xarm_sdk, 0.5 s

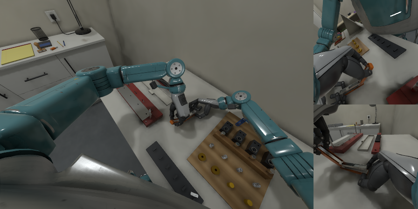R 518 -63 -3, -57 42 -71, 60 80 0, 9, tips 19 30 106, 19 63 107, 7 45 63. L 406 22 68, -16 12 -98, 60 80 0, 3, tips 15 -35 124, 16 -61 125, 7 -44 63. Base. Camera 173 24 487, 56 20 -80, 33 -94 0
right.set_servo_cartesian([518.1, -63.2, -2.7, 179.8, -45.0, 143.5])
right.set_gripper_position(76)
right.move_thumb(18.9, 30.0, 106.4)
right.move_index(18.8, 62.6, 107.5)
right.move_middle(6.5, 44.6, 62.7)
left.set_servo_cartesian([406.0, 21.7, 68.0, 179.9, -11.6, 143.4])
left.set_gripper_position(28)
left.move_thumb(15.5, -34.7, 124.0)
left.move_index(15.5, -61.4, 125.0)
left.move_middle(6.5, -44.4, 63.0)
base.move(0.0, 0.0, 0.0)

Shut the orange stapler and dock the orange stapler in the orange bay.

right.set_servo_cartesian([517.6, -63.2, -4.0, 179.9, -45.0, 143.5])
right.set_gripper_position(0)
right.move_thumb(18.2, 36.8, 102.9)
right.move_index(20.0, 53.1, 103.1)
right.move_middle(6.5, 44.4, 62.7)
left.set_servo_cartesian([446.4, -7.4, 98.0, 180.0, -4.9, 143.8])
left.set_gripper_position(0)
left.move_thumb(17.1, -51.5, 118.2)
left.move_index(18.2, -45.1, 119.4)
left.move_middle(6.5, -44.3, 62.5)
base.move(0.0, 0.2, 0.0)
